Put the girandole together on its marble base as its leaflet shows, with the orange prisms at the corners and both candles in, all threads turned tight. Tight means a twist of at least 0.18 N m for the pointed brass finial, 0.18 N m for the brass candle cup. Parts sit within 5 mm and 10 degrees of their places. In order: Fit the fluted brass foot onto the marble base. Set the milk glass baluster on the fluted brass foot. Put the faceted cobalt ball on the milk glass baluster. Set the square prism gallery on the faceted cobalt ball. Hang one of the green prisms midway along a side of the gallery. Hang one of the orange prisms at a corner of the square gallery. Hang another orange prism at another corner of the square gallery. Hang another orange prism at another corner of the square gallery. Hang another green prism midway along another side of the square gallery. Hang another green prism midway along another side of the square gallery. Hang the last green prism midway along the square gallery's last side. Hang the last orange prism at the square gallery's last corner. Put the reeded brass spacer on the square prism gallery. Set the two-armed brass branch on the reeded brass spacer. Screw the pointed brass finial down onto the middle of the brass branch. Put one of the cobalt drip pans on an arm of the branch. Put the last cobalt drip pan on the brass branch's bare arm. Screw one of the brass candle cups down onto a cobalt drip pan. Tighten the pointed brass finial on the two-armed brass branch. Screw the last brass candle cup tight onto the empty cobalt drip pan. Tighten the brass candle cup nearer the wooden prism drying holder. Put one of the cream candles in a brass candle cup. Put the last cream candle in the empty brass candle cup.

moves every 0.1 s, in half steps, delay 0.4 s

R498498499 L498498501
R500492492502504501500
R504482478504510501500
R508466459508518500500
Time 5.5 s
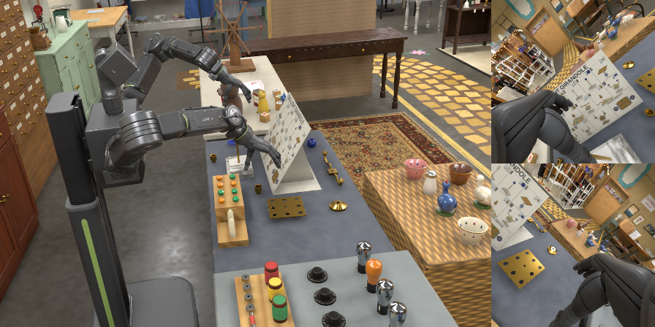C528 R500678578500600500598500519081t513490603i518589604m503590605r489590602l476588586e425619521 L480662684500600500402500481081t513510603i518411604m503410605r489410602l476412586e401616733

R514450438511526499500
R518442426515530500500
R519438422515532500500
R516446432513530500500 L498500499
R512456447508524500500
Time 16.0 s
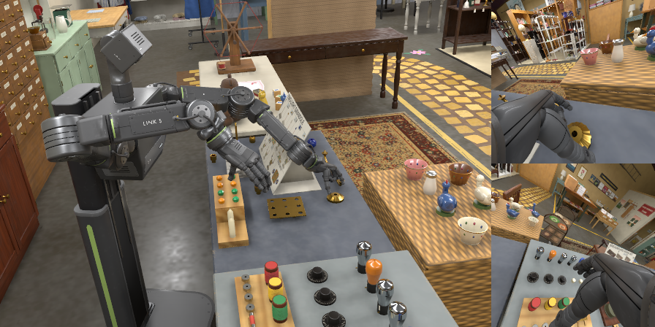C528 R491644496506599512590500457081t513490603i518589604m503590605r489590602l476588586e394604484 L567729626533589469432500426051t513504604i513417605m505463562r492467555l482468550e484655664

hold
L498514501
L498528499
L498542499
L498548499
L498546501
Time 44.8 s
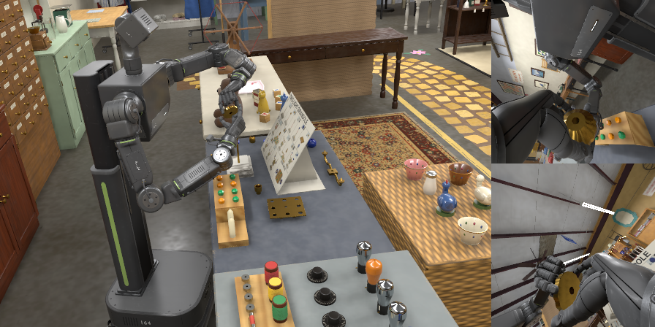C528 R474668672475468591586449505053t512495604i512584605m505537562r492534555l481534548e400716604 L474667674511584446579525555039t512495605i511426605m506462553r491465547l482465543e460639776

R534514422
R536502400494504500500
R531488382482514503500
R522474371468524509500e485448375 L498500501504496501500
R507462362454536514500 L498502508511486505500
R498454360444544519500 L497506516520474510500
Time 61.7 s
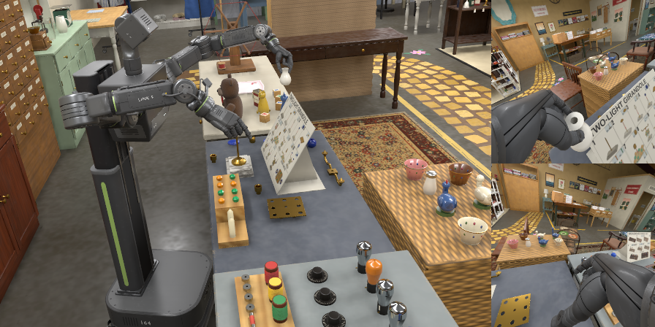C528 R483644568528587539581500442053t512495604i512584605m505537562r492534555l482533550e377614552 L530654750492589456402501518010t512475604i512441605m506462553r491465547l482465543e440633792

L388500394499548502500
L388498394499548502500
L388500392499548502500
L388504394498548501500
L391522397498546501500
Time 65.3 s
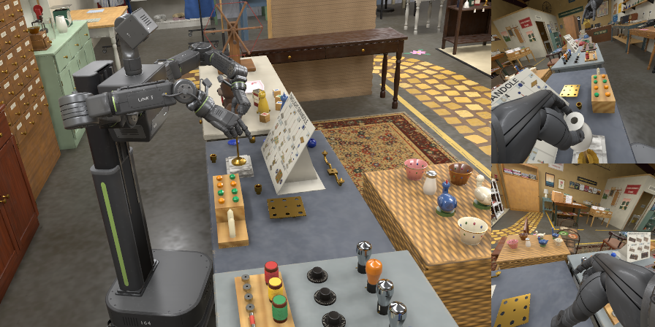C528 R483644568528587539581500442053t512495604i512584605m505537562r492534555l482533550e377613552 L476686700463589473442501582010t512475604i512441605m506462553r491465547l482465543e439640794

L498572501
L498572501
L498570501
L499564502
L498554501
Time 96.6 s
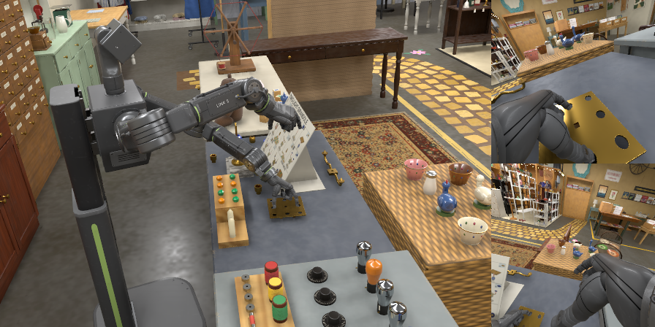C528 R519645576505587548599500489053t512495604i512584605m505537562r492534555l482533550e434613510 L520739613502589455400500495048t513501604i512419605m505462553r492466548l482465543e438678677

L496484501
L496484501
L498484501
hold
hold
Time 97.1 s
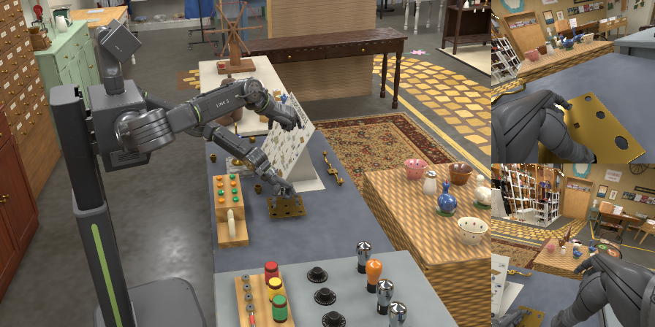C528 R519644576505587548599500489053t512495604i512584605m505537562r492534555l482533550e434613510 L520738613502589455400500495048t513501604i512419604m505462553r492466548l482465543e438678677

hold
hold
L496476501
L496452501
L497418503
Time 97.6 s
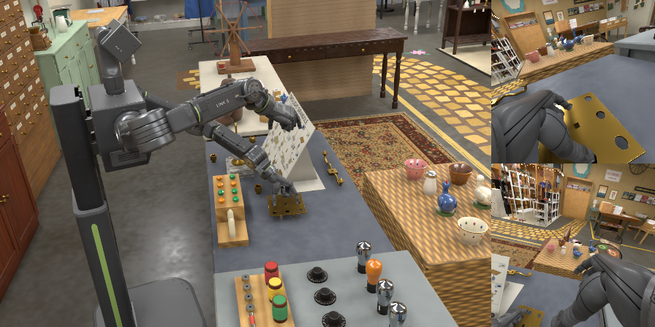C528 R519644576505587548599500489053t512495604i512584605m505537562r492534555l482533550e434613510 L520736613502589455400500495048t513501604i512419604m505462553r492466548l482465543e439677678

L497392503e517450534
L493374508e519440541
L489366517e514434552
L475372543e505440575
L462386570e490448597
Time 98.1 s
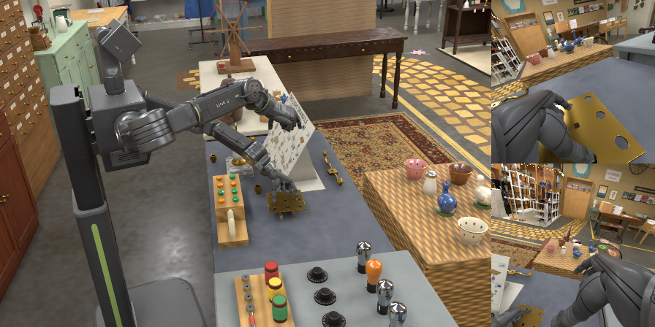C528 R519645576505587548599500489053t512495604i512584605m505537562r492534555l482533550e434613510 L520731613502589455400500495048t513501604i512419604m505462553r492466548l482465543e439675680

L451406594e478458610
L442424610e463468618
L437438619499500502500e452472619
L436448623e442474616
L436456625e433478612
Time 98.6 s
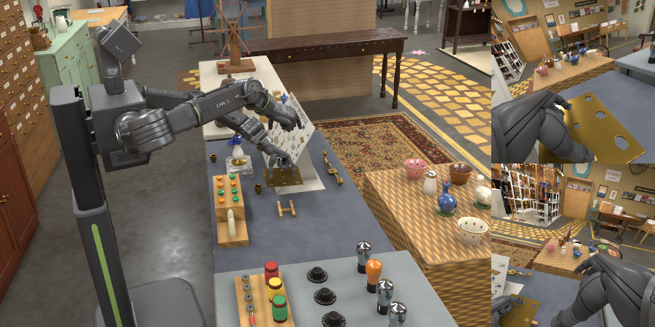C528 R519645576505587548599500489053t512495604i512584605m505537562r492534555l482533550e434613510 L518709617503589455400500494048t513501604i512419604m505462553r492466548l482465543e441664693

L435462627499498502500e424478607
L433466628e415476604
L433468628e409478596
L433468628e402476590
L435468629e399478581
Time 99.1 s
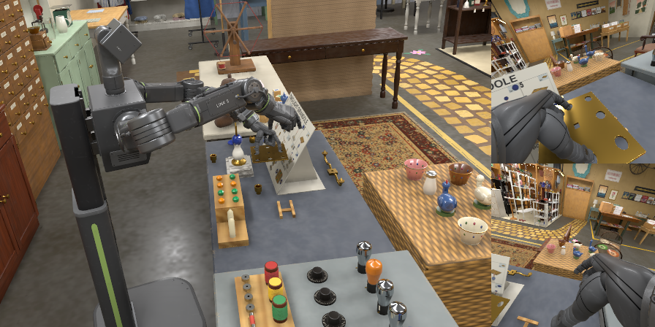C528 R519644576505587548599500489053t512495604i512584605m505537562r492534555l482533550e434613510 L507695638503589455400501494048t513502604i512420604m505462553r492466548l482465543e431658717

L435470629500500500500e392476574
L435470629e391478564
L433470628500498500500e387476556
L433468626
L437474619
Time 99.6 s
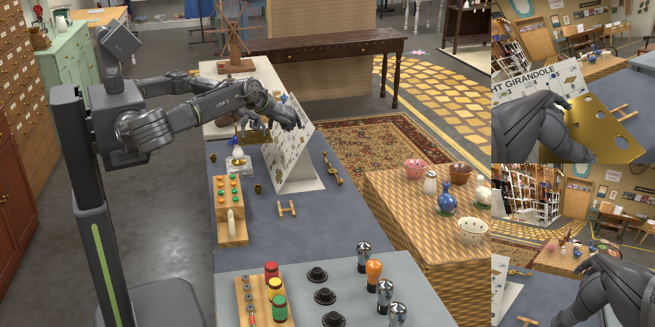C528 R519644576505587548599500489053t512495604i512584605m505537562r492534555l482533550e434613510 L493689666504589455400500493048t513502604i512420604m505462553r492466548l482465543e413654736

L445482609
L460502578
L475520549
L487522523
hold
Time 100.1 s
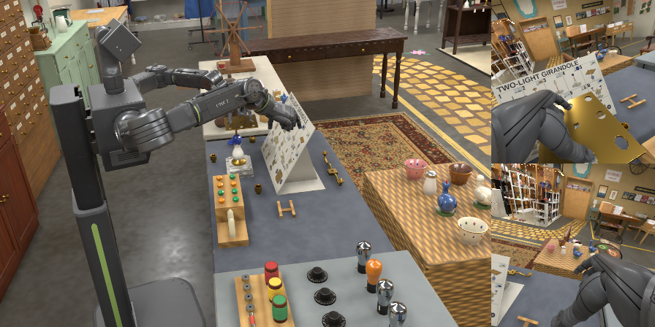C528 R519644576505587548599500489053t512495604i512584605m505537562r492534555l482533550e434613510 L481683690504589455400501492048t513502604i512420604m505462553r492466548l482465543e391650747

L497504503
hold
hold
hold
hold
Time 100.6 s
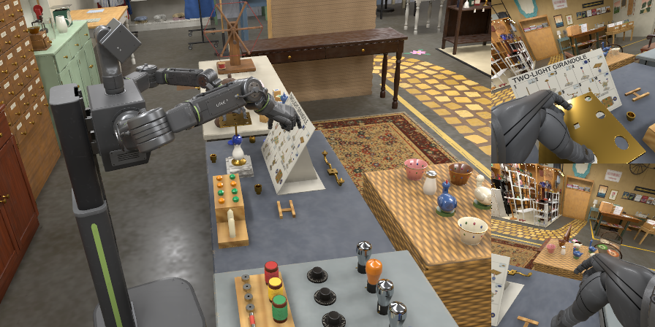C528 R519644576505587548599500489053t512495604i512584605m505537562r492534555l482533550e434613510 L476686700504589455400500492048t513502604i512420604m505462553r492466548l482465543e382650749

hold
L499496498
hold
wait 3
L498508499498500501500
L498520499493500502500
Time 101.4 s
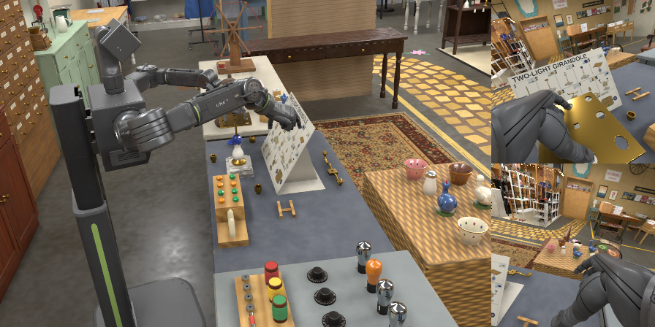C528 R519644576505587548599500489053t512495604i512584605m505537562r492534555l482533550e434613510 L476686700504589455400500492048t513502604i512420604m505462553r492466548l482465543e382650749

L500528500
L498530499
L498528499
L498522499
L498514501
hold
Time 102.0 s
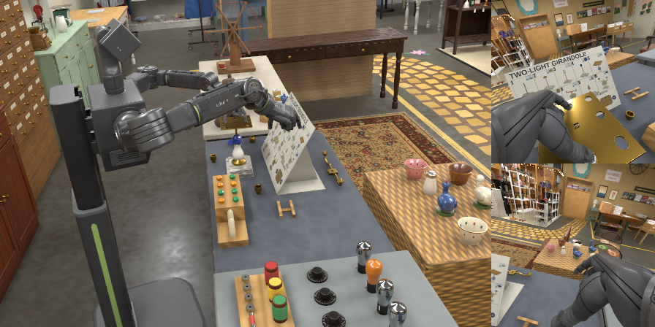C528 R519644576505587548599500489053t512495604i512584605m505537562r492534555l482533550e434613510 L476689700503588453400499492048t513502604i512420604m505462553r492466548l482465543e382651749

hold
hold
hold
L498510499
L498524499
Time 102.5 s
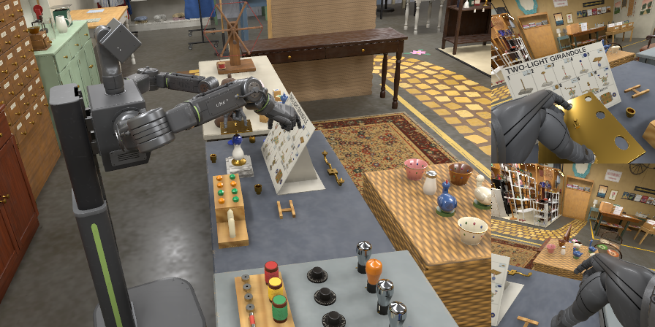C528 R519644576505587548599500489053t512495604i512584605m505537562r492534555l482533550e434613510 L476694700503588452400499492048t513502604i512420604m505462553r492466548l482465543e382653749

L498536499
L498540499
L496536499
L496528499
hold
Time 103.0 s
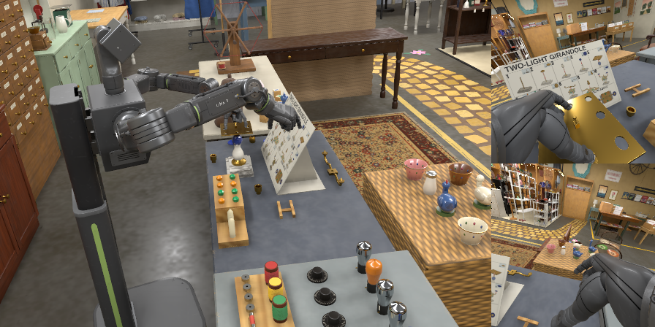C528 R519644576505587548599500489053t512495604i512584605m505537562r492534555l482533550e434613510 L476696700503588452400499492048t513502604i512420604m505462553r492466548l482465543e382653749

L498506499
hold
hold
hold
L498498501t500483501i501518501
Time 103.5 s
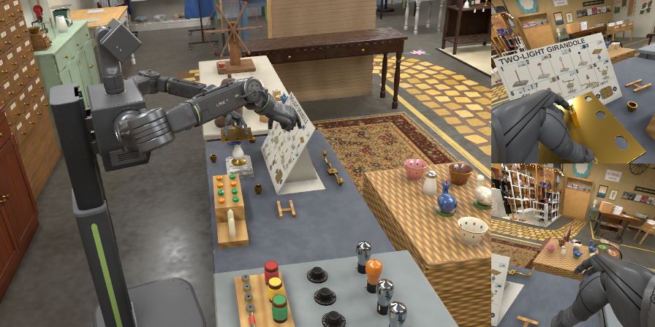C528 R519644576505587548599500489053t512495604i512584605m505537562r492534555l482533550e434613510 L476703700503588452400499492048t513502604i512420604m505462553r492466548l482465543e382656748

L498500501t499500500i500500501
Lt500501500i500499501
Lt500501500i500499501
Lt500501500i500499500
Lt500501501i500498500
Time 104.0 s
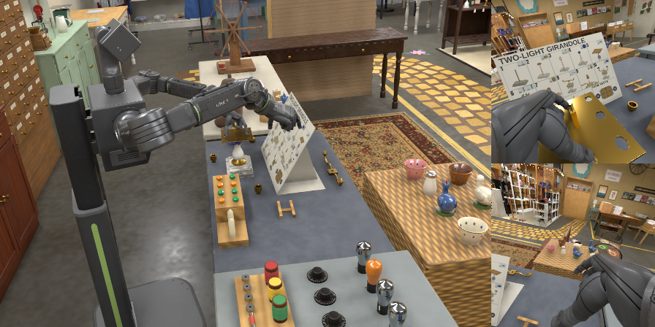C528 R519644576505587548599500489053t512495604i512584605m505537562r492534555l482533550e434613510 L476703700503588452400499492049t512502604i512419605m505462553r492466548l482465543e382656748

Lt500501501
Lt500501500
hold
hold
L498498499
hold
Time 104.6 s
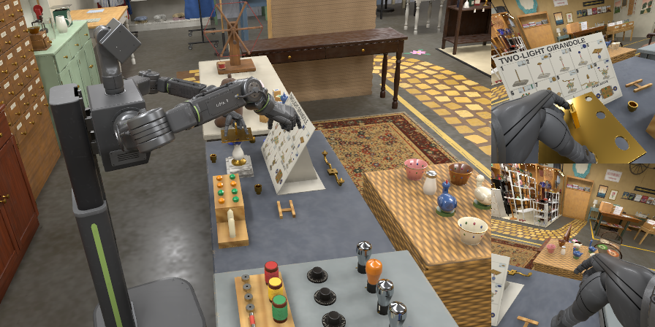C528 R519644576505587548599500489053t512495604i512584605m505537562r492534555l482533550e434613510 L476703700503588452400499492054t512505605i512415605m505462553r492466548l482465543e382656748

L498488499
L498472499e501484502
L498460499m500501503r500500502l500500501
L498454499m500500505r500502503l500500503
L498462499t500501500m500500505r500501505l500502504
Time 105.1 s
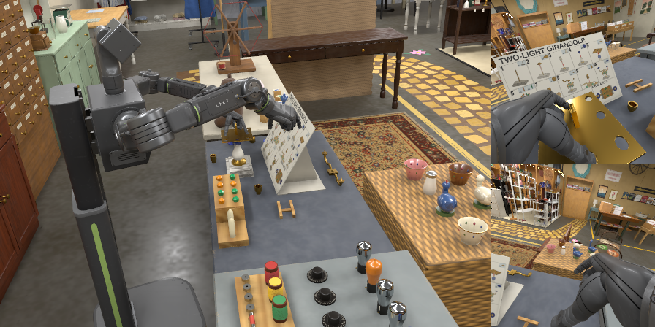C528 R519644576505587548599500489053t512495604i512584605m505537562r492534555l482533550e434613510 L476703700503588452400499492054t513506605i512415605m505462553r492466548l482465543e382656748

Lm500500505r500500503l500501502
L498488499i501500500m500500504r500500502l501502503
Lm500501504r500500502
Ll501501502
Ll500500501
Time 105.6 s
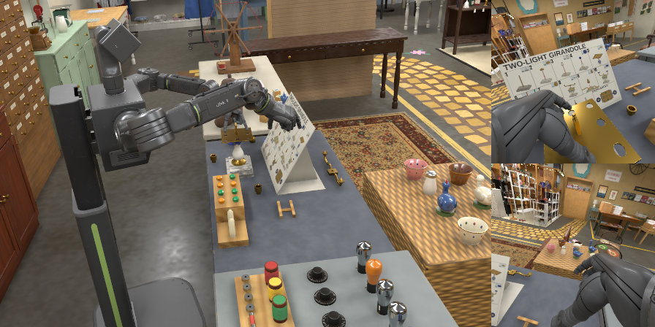C528 R519644576505587548599500489053t512495604i512584605m505537562r492534555l482533550e434613510 L476697700503588452400499492055t512506604i512415605m505463557r492467551l482466546e382653749

Lr500499501l500500501
Li500497499m500500501
Lt500501500i502496499m499499510
Lt500502500i504495499m499492527
Lt500503499i506495499m499468539
Li505496499m501449531
Lm501461515
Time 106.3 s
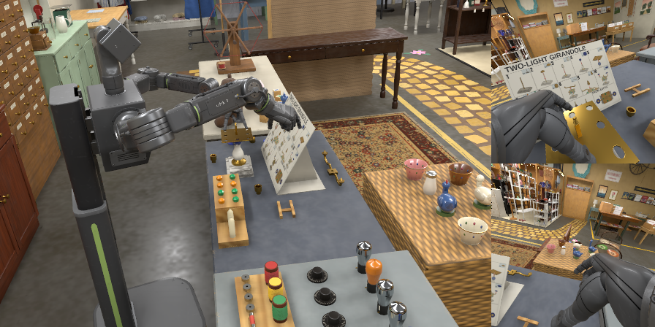C528 R519644576505587548599500489053t512495604i512584605m505537562r492534555l482533550e434613510 L476695700503588452400499492054t512507604i513417606m505464562r492467555l482468550e382653749

Lm501477502
Lm500490500
hold
hold
L497480495t500496501i500501501m500500499
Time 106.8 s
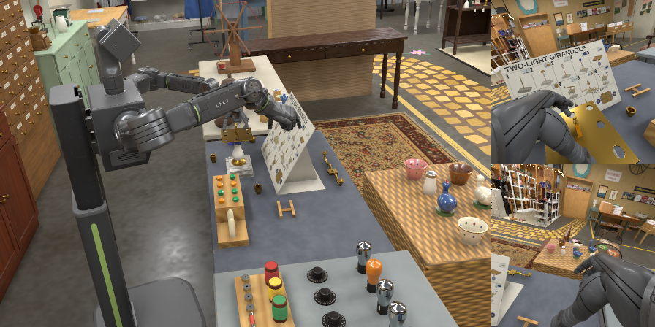C528 R519644576505587548599500489053t512495604i512584605m505537562r492534555l482533550e434613510 L476695700503588452400499492078t512510603i519411604m505426605r492466555l482468550e382653749

L496460486502502501500t500489501i500506501m500507499
L494442463508508500500t500485501i500512501m500512500
L495436434516516501500t500487500i500513500m500513500
L492448402523524501500t500489500i500512500m500513500
L492464381530530498500t500488500i500511500m500512500
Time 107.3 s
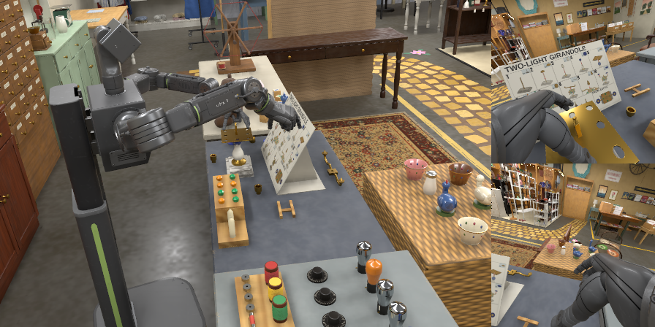C528 R519644576505587548599500489053t512495604i512584605m505537562r492534555l482533550e434613510 L476695700503588452400499492081t512509603i520411604m505411605r492466555l482468550e382653749

L489480367532532497500t500492500i500512500m500512500e600482467
L489490363533534495500t500494500i500505500m500505500e606484459
L485496360533534493500i500505500m500505500e611480450
L485504360531536493500t501494499
L484518364532534491500t500499500m500502500
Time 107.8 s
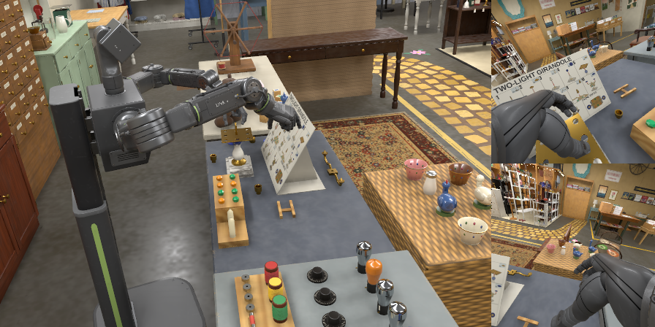C528 R519644576505587548599500489053t512495604i512584605m505537562r492534555l482533550e434613510 L476685689499592460400499501052t512492605i520428605m505427605r492466555l482468550e391650747

L486538373528532490500t501494499i500504499m500503499
L487564388524528490500t500502500i501500500m500501500
L488586407519524491500i500499500
L490598435514518494500m500499501
L492600458508512494500e526552462
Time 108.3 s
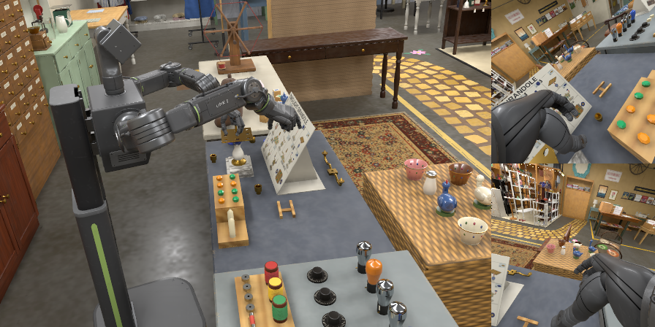C528 R519644576505587548599500489053t512495604i512584605m505537562r492534555l482533550e434614510 L474685660495599485403499526032t513482604i520438605m505437605r492466555l482468550e413646737

L494586479
L495566490
L495542496501500498500
hold
hold
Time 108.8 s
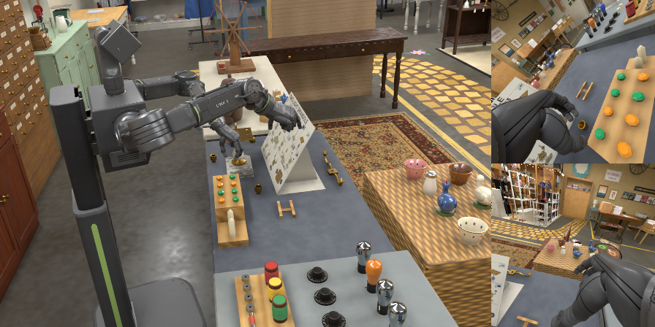C528 R519644576505587548599500489053t512495604i512584605m505537562r492534555l482533550e434613510 L472701643499600499409499541033t513483604i520438605m505438605r492466555l482468550e426654725

hold
hold
hold
hold
L499498504
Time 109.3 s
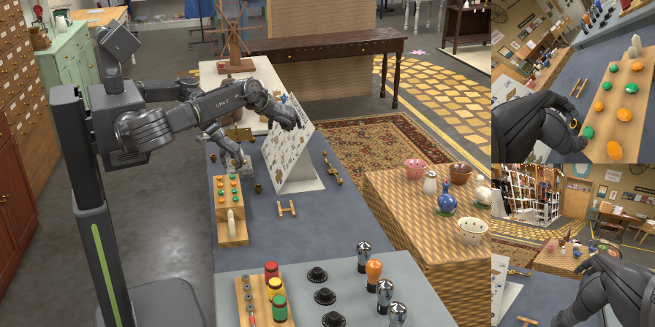C528 R519644576505587548599500489053t512495604i512584605m505537562r492534555l482533550e434613510 L472710641500600500409500541033t513484604i520438605m505438606r492466555l482468550e426659723

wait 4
L496520501
L495540503
L495554503
L497552503
L498538501
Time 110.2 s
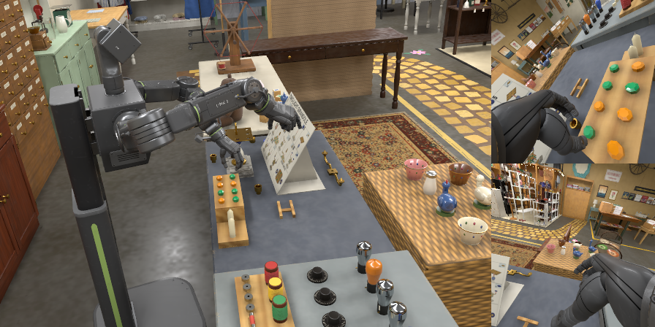C528 R519644576505587548599500489053t512495604i512584605m505537562r492534555l482533550e434613510 L472710642500600500409500541033t513484604i520438605m505438606r492466555l482468550e426659723

hold
hold
hold
hold
hold
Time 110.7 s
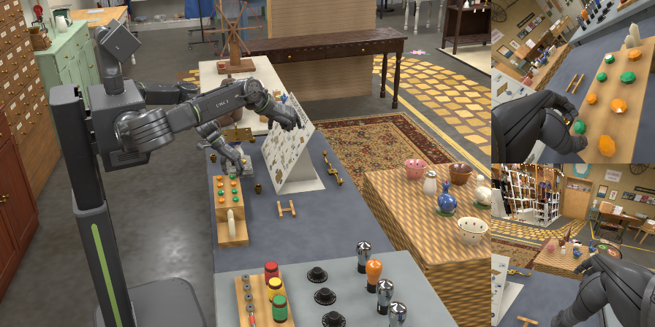C528 R519644576505587548599500489053t512495604i512584605m505537562r492534555l482533550e434613510 L472719642500600500409500541033t513484604i520438605m505438606r492466555l482468550e425664723

Lt500495500i500505500m500506499
hold
Li500505500m500505500
Lt500497500i500505500m500504500
Lt500497500i500505500m500504500
Lt500497500i500505500m500505500
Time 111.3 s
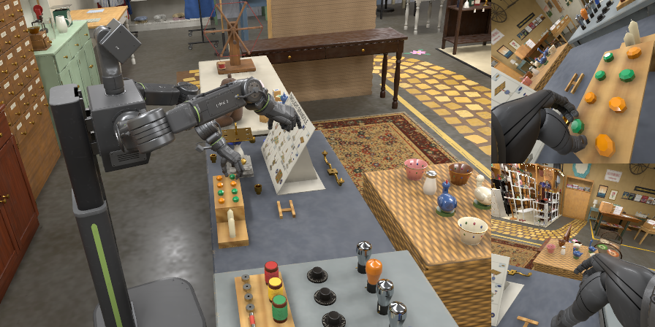C528 R519644576505587548599500489053t512495604i512584605m505537562r492534555l482533550e434613510 L472720642500600500409500541029t513482604i520440605m505441605r492466555l482468550e425665722

Lt500497500i500505500m500505500
Lt500501500i500505500m500499500
Lt500496499i500501499m500501499
Lt501490497i499503498m500504498r500500498l500499499
Lt501488497m500505498l501500498
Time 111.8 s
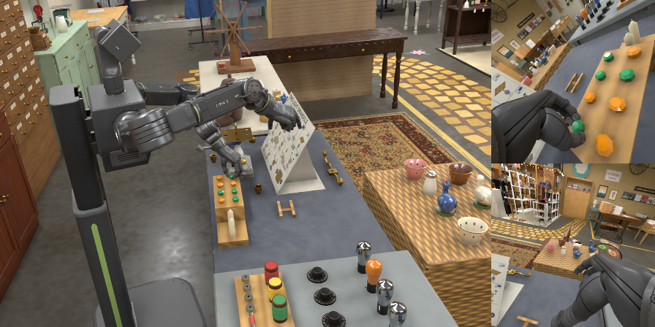C528 R519644576505587548599500489053t512495604i512584605m505537562r492534555l482533550e434613510 L472720642500600500409500541018t513478604i520447605m505447605r492466555l482468550e425665722

Lt501491498r500500497
L498488501t501491498i500504499l501500498
L498466501r500500498l500500498
L498438501t500491498r500500498l500500498e509460505
L496412501m500505498r500500498l500500498e510444507
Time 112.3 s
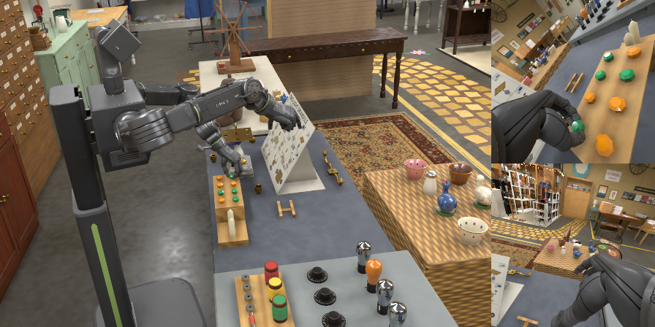C528 R519644576505587548599500489053t512495604i512584605m505537562r492534555l482533550e434613510 L472720642500600500409500541016t513476604i519448605m505447605r492466553l482467548e425665722

L496394501e511436505
L498386501t500490498i499505499r500500498l500499498e512428503
L501384511500504500500t501489497m500506498
L506388529500508500500t501487496i499506498m499507497r500499498
L514402558500516500500l500499499
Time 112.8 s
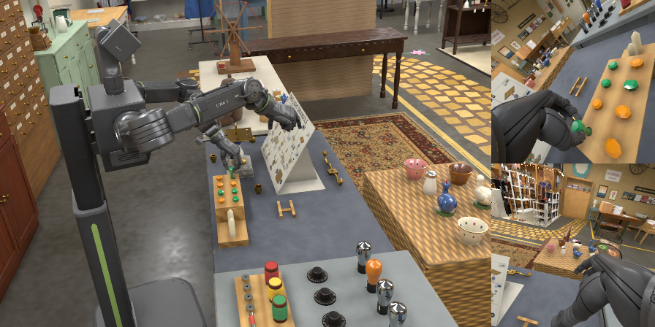C528 R519644576505587548599500489053t512495604i512584605m505537562r492534555l482533550e434613510 L472710642500600500409500541016t513476604i520448605m505447605r492466550l482467546e426660723

L521424592499524502500t501487496
L528444617499530502500m500507497r499499499
L532458632500534500500l500499499
L536464638500534500500
L536468640501534498500
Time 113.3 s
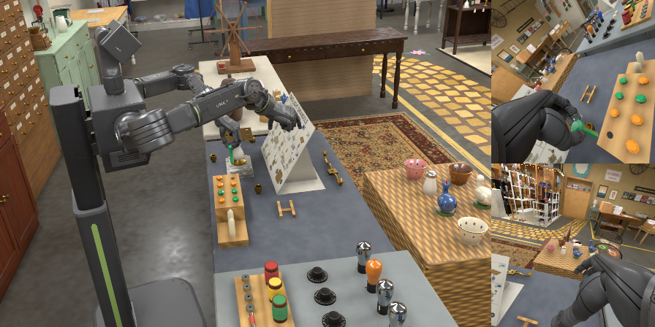C528 R519644576505587548599500489053t512495604i512584605m505537562r492534555l482533550e434614510 L473689647500600500411500546015t513476604i520449605m505448605r492466548l482466544e425647727

L536470640499536498500
L536470640499536498500e464500523
L535472636500534500500
L531478626500532500500
L524494601500526500500
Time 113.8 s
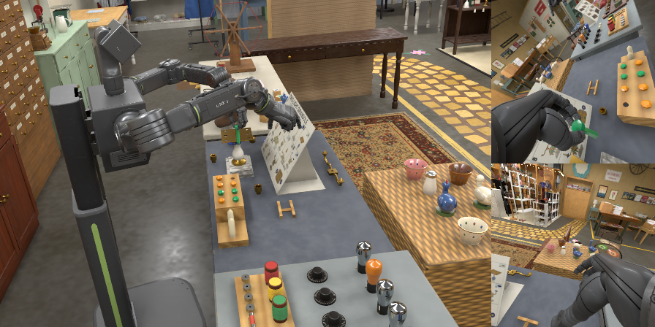C528 R519644576505587548599500489053t512495604i512584605m505537562r492534555l482533550e434614510 L480681673499600500424499565015t513476604i520449605m505448605r491465547l482465543e410643739

L516514567501518498500
L508524536
L502520515
L498510506
hold
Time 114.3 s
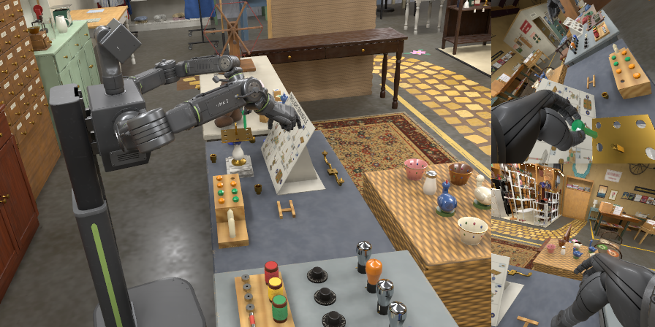C528 R519644576505587548599500489053t512495604i512584605m505537562r492534555l482533550e434613510 L487677698499600499439500580015t513476604i520449605m505448605r491465547l482465543e405644742

hold
hold
L498510499
L499524498
L499534498502502499500
L499540498
